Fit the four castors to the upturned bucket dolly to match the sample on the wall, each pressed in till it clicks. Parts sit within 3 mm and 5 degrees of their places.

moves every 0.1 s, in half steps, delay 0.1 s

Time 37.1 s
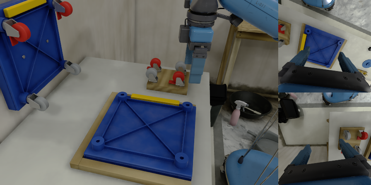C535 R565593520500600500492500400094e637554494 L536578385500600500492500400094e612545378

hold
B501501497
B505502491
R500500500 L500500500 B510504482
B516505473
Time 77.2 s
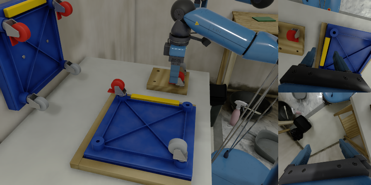C535 R585593569500600500443500418094e635554510 L534608429499600499477499403058e602563389

L537510597
L541516595
L539524584
L534532569
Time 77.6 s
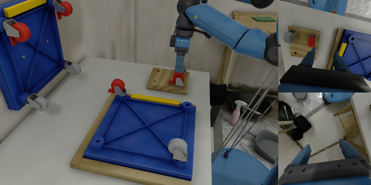C535 R585593569500600500443500418094e635554510 L542610450499600499477499403058e596563393

L524536549
L514536529
L507528512
L502518503
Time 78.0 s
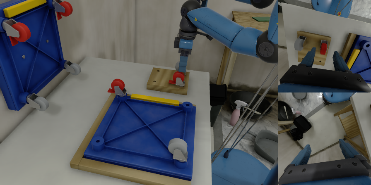C535 R585593569500600500443500418094e635554510 L548618462499600500477500403058e594563396

L500510500
hold
hold
hold
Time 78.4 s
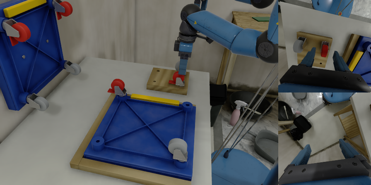C535 R585593569500600500443500418094e635554510 L548620462499600500477500403058e594563396

L502514499
L502530499
L502546499
L500552500
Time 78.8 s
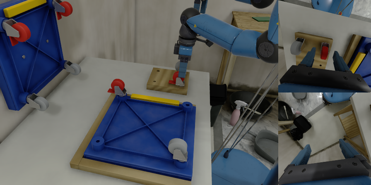C535 R585593569500600500443500418094e635554510 L548625462499600500477500403058e594563396

L500548500
L500540500
L500526500
L500512500
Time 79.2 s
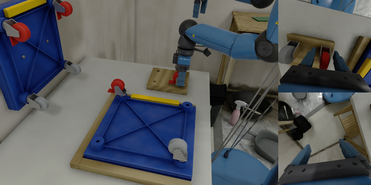C535 R585593569500600500443500418094e635554510 L548635462500600500477500403058e594563397

L500504500
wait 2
L500500500500500500460
L500500500500500500460
L500498500500500500460
hold
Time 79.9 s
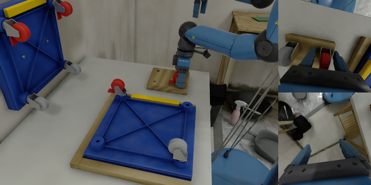C535 R585593569500600500443500418094e635554510 L548636462500600500477500403058e593563397

hold
hold
hold
hold
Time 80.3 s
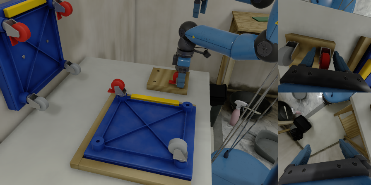C535 R585593569500600500443500418094e635554510 L548636462500600500477500403054e593563397

L500500500500500500460
L500500500500500500464
L500498500
L500484500
L501462497
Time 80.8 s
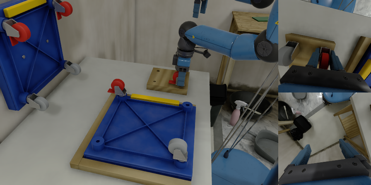C535 R585593569500600500443500418094e635554510 L548636462500600500477500403035e593563397

L501438494
L500422488499500498500
L499420468
L496426446
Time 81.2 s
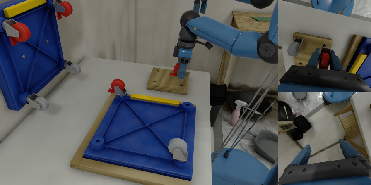C535 R585593569500600500443500418094e635554510 L548623461500600500477500403035e595563395

L495442425
L496458411
L496474403
L495484402
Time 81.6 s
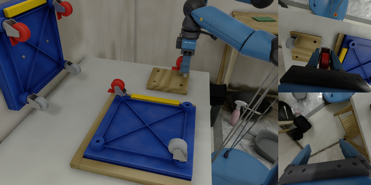C535 R585593569500600500443500418094e635554510 L547610446500600500477501403035e601563388

L495492406
L495498413
L496502427
L496504441
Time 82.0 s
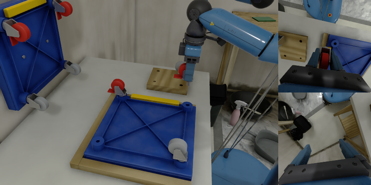C535 R585593569500600500443500418094e635554510 L546608428500600501477501403035e612562382

L498508459
L500510474
L499510487
L500508496
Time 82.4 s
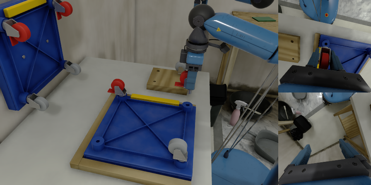C535 R585593569500600500443500418094e635554510 L546610416500600500477500403035e617561382

L500508500
L500506500
L500504500
hold
